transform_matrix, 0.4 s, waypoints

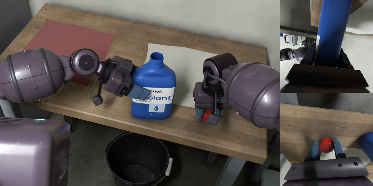R 768 -215 797, 0 -1 -100, -28 96 -1, 38. L 743 -28 876, 21 -89 -42, 97 23 -1, 57. Camera 129 -145 1519, 67 14 -73, 26 -96 5
right matrix: -0.961 -0.277 0.005 0.768 -0.277 0.961 -0.009 -0.215 -0.002 -0.010 -1.000 0.797; gripper: 0.038
left matrix: -0.102 0.973 0.206 0.743 0.402 0.229 -0.886 -0.028 -0.910 -0.008 -0.415 0.876; gripper: 0.057

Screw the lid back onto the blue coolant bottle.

right matrix: -0.961 -0.277 0.002 0.768 -0.277 0.961 -0.008 -0.213 0.000 -0.009 -1.000 0.955; gripper: 0.030
left matrix: -0.099 0.974 0.206 0.742 0.403 0.229 -0.886 -0.028 -0.910 -0.005 -0.415 0.876; gripper: 0.051
